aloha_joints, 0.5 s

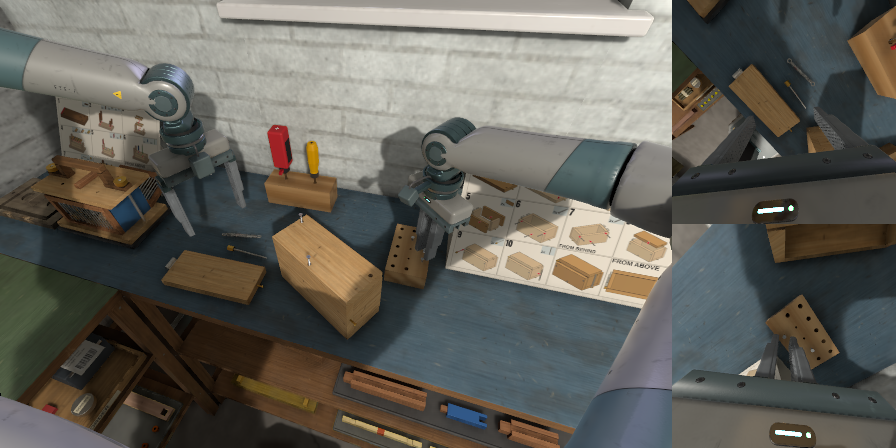R joints 97 35 -106 96 95 -77 -75, 634 -189 82, 0 0 -100, 71 71 0, 19. L joints 122 43 -126 116 -74 70 -57, 539 246 168, 0 0 -100, 87 -50 -1, 109. Torso joints 711. Base. Camera 131 -166 636, 67 24 -70, 30 -95 -4
[2.134, 0.755, -2.192, 2.025, -1.288, 1.221, -0.999, 0.85, 1.694, 0.611, -1.850, 1.680, 1.653, -1.349, -1.309, 0.15, 0.711, 0.000, 0.000, 0.000]

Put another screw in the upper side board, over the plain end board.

[2.133, 0.755, -2.192, 2.024, -1.288, 1.221, -1.000, 0.85, 1.683, 0.605, -1.856, 1.683, 1.633, -1.339, -1.293, 0.15, 0.711, 0.000, 0.000, 0.000]
